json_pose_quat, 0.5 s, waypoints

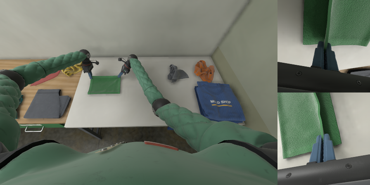R 814 188 859, -26 64 -73, 94 0 -34, 3. L 795 444 863, -34 0 -94, -94 0 34, 3. Base. Head 0 58. Camera 138 7 1673, 52 0 -85, 0 -100 0
{"right": {"position": [0.814, 0.188, 0.859], "rotation": [0.349, -0.696, -0.615, -0.121], "gripper": 0.003}, "left": {"position": [0.795, 0.444, 0.863], "rotation": [0.122, 0.696, -0.697, -0.121], "gripper": 0.003}, "base": [0.000, 0.000, 0.000], "head": [0.001, 1.013]}

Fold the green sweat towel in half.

{"right": {"rotation": [0.349, -0.697, -0.615, -0.121], "gripper": 0.000}, "left": {"rotation": [0.120, 0.696, -0.697, -0.121], "gripper": 0.005}, "base": [0.000, 0.001, -0.001], "head": [0.002, 1.013]}
